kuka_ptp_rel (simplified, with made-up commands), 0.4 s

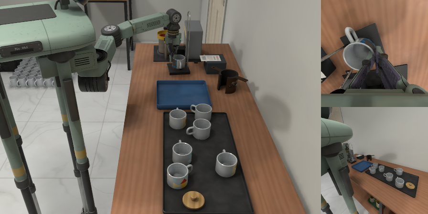R joints -65 96 85 66 85 96 127, 771 327 874, 1 -1 -100, -78 63 -2, 4. Torso joints 611. Base. Camera -27 -1161 1674, 36 74 -56, 90 -43 1

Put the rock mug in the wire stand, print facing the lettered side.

PTP_REL {A1 0.10, A2 0.00, A3 0.08, A4 -0.10, A5 0.05, A6 0.02, A7 0.02}
GRIP(30.0)
